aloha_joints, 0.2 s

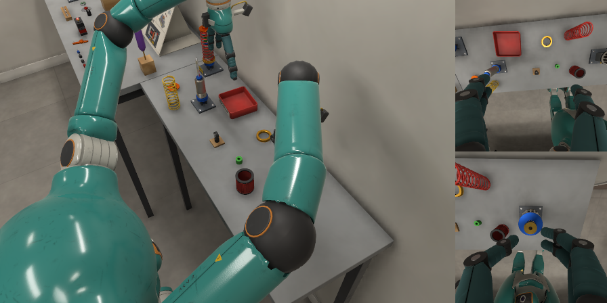R joints 155 31 -99 66 129 -91 141, 512 58 181, 0 0 -100, 20 -98 0, 35, tips 0 -29 145, 12 24 146, -12 24 146. L joints 164 89 -104 81 -64 115 -63, 476 384 274, 0 0 -100, 0 -100 0, 126, tips 0 75 145, 12 -74 147, -12 -74 147. Torso joints 349. Base. Camera 240 -401 826, 18 64 -75, 94 -34 -7
[2.857, 1.546, -1.810, 1.414, -1.122, 2.010, -1.108, 1.00, 0.000, 0.075, 0.145, 0.012, -0.074, 0.147, -0.012, -0.074, 0.147, 2.698, 0.548, -1.728, 1.158, 2.258, -1.589, 2.463, 0.28, 0.000, -0.029, 0.145, 0.012, 0.024, 0.146, -0.012, 0.024, 0.146, 0.349, 0.000, 0.000, 0.000]

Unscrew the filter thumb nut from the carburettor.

[2.857, 1.546, -1.810, 1.414, -1.122, 2.010, -1.107, 1.00, 0.000, 0.075, 0.145, 0.012, -0.074, 0.147, -0.012, -0.074, 0.147, 2.688, 0.548, -1.740, 1.188, 2.248, -1.550, 2.540, 0.10, 0.000, -0.012, 0.140, 0.012, 0.013, 0.143, -0.012, 0.013, 0.143, 0.349, 0.000, 0.000, 0.000]
